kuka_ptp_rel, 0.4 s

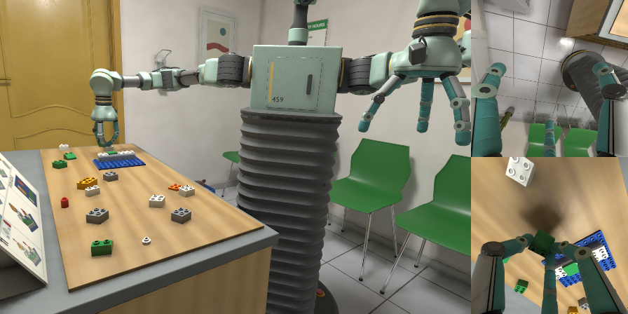R joints 100 124 -102 92 -129 104 42, 84 -707 66, 0 0 -100, 28 96 0, 20, tips 0 -37 147, 7 5 145, -7 5 145. L joints 104 44 -87 102 -121 124 -74, 481 226 250, 0 0 -100, 0 -100 0, 142, tips 0 82 147, 71 -41 147, -71 -41 147. Torso joints 339. Base. Camera 1025 23 298, -95 -20 -23, -22 97 6

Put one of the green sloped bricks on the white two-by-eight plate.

R: PTP_REL {A1 -5.87, A2 -1.11, A3 2.03, A4 1.48, A5 5.28, A6 -4.38, A7 -29.78}
R: GRIP(5.5)
L: PTP_REL {A1 0.36, A2 -0.07, A3 -0.03, A4 -0.16, A5 0.12, A6 0.27, A7 -0.21}
SET_torso({t1 -2.7})
